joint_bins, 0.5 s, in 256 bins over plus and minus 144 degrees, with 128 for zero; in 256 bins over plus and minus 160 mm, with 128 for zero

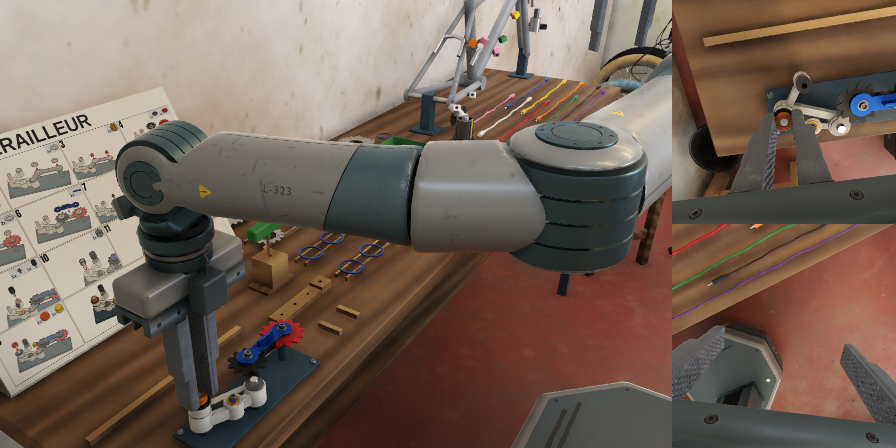R joints 121 95 -91 130 -72 114 -106, 326 -500 1009, 0 0 -100, -56 -83 0, 128. L joints 76 86 -77 72 89 -88 -15, 452 780 848, 0 0 -100, -1 -100 0, 18. Torso joints 609. Base. Camera 36 1135 1323, 49 -74 -46, -83 -55 0

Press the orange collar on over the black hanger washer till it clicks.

128 128 128 128 128 128 128 255 127 128 128 128 128 129 128 1 128 128 128 128
